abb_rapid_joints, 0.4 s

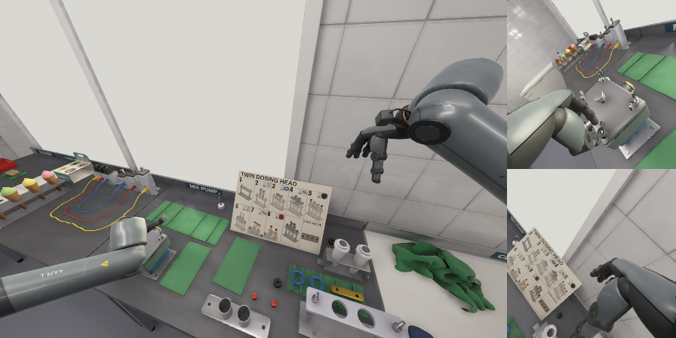R joints 42 76 -9 125 73 -96 48, 530 -276 482, 0 0 -100, 100 0 0, 96, tips 17 -13 122, 29 106 123, 6 107 125, -18 107 121. L joints 17 91 -50 129 35 -83 124, 450 416 153, -1 1 -100, -40 -92 0, 5, tips 17 -31 123, 25 -61 125, 6 -44 75, -13 -41 67. Torso joints 764. Base. Camera 139 3 719, 83 3 -55, 4 -100 0
T_ROB_R: MoveAbsJ [42.2,76.4,-8.6,125.4,73.5,-96.2,47.9], vmax, fine, tool0;
T_ROB_R: g_MoveTo 96.0;
T_ROB_R: Set_thumb [16.8,-12.7,121.9];
T_ROB_R: Set_index [29.1,106.0,123.5];
T_ROB_R: Set_middle [5.6,107.0,124.6];
T_ROB_R: Set_ring [-18.0,106.8,121.1];
T_ROB_L: MoveAbsJ [17.3,90.5,-49.8,128.7,35.4,-83.0,124.2], vmax, fine, tool0;
T_ROB_L: g_MoveTo 4.8;
T_ROB_L: Set_thumb [17.2,-31.4,123.4];
T_ROB_L: Set_index [24.8,-61.4,124.8];
T_ROB_L: Set_middle [5.6,-43.9,75.1];
T_ROB_L: Set_ring [-13.1,-40.5,67.0];
Set_torso [764.1];
Set_base [0.0,0.0,0.0];

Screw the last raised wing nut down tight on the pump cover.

T_ROB_R: MoveAbsJ [42.1,76.5,-8.4,125.6,73.5,-96.2,47.9], vmax, fine, tool0;
T_ROB_L: MoveAbsJ [15.9,89.7,-51.2,127.4,32.0,-79.8,122.5], vmax, fine, tool0;
T_ROB_L: g_MoveTo 5.6;
T_ROB_L: Set_thumb [17.2,-30.8,123.5];
T_ROB_L: Set_index [25.2,-61.8,124.9];
T_ROB_L: Set_middle [5.6,-43.8,75.6];
T_ROB_L: Set_ring [-13.1,-40.5,67.2];
Set_base [0.1,0.0,0.0];
